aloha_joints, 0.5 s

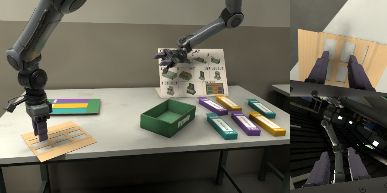R joints 8 43 -50 84 -49 50 -38, 280 -81 252, -6 100 6, -81 -2 -59, 38. L joints 21 55 -56 60 -48 -14 -21, 349 514 50, 0 -1 -100, 99 -15 0, 40. Torso joints 678. Base. Camera -410 855 481, 60 -72 -34, -76 -65 3
[0.368, 0.955, -0.980, 1.051, -0.845, -0.250, -0.361, 0.42, 0.134, 0.743, -0.870, 1.469, -0.863, 0.874, -0.661, 0.40, 0.678, 0.000, 0.000, 0.000]

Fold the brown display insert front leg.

[0.368, 0.955, -0.980, 1.050, -0.845, -0.249, -0.362, 0.42, 0.220, 0.625, -0.955, 1.217, -0.906, 1.155, -0.683, 0.40, 0.678, 0.000, 0.000, 0.000]
